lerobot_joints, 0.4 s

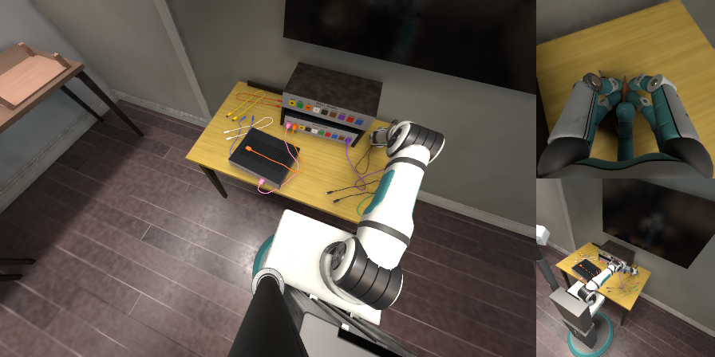R joints 8 75 65 65 -11 90, 862 -160 773, 66 -28 -70, -75 -33 -58, 18, tips 0 -22 146, 21 -7 147, 6 4 143, 12 -17 93, -12 -7 145. Torso joints 714. Base. Camera 0 209 1637, 39 16 -91, 37 -93 0
{"j1.pos": 8.2, "j2.pos": 74.9, "j3.pos": 65.2, "j4.pos": 64.7, "j5.pos": -11.3, "j6.pos": 89.9, "grip.pos": 11, "thumb_x.pos": 0.0, "thumb_y.pos": -22.0, "thumb_z.pos": 146.5, "index_x.pos": 21.3, "index_y.pos": -7.1, "index_z.pos": 146.8, "middle_x.pos": 6.3, "middle_y.pos": 4.4, "middle_z.pos": 142.5, "ring_x.pos": 12.2, "ring_y.pos": -17.0, "ring_z.pos": 93.1, "little_x.pos": -11.8, "little_y.pos": -7.5, "little_z.pos": 145.4, "t1.pos": 713.5, "forward.pos": 0.0, "left.pos": 0.0, "turn_left.pos": 0.0}

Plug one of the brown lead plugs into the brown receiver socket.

{"j1.pos": 8.2, "j2.pos": 74.8, "j3.pos": 65.2, "j4.pos": 64.8, "j5.pos": -11.4, "j6.pos": 89.8, "grip.pos": 11, "thumb_x.pos": 0.0, "thumb_y.pos": -21.4, "thumb_z.pos": 146.6, "index_x.pos": 20.8, "index_y.pos": -7.4, "index_z.pos": 146.7, "middle_x.pos": -4.2, "middle_y.pos": -4.0, "middle_z.pos": 133.6, "ring_x.pos": 12.0, "ring_y.pos": -16.7, "ring_z.pos": 93.6, "little_x.pos": 1.7, "little_y.pos": 1.1, "little_z.pos": 136.0, "t1.pos": 713.5, "forward.pos": -0.1, "left.pos": 0.0, "turn_left.pos": 0.0}
